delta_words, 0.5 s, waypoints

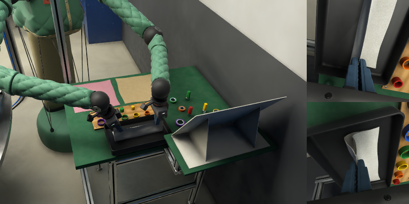R -91 913 876, 39 91 15, -35 -1 94, 2. L 84 917 941, 0 100 0, -35 0 94, 3. Base. Camera 1771, 5 64 76, 100 -7 0

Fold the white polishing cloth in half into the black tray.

R right 5 down 20 near 15 tipaway 0 open 2 L right 5 down 20 near 20 tipaway 0 open 3 B500500500
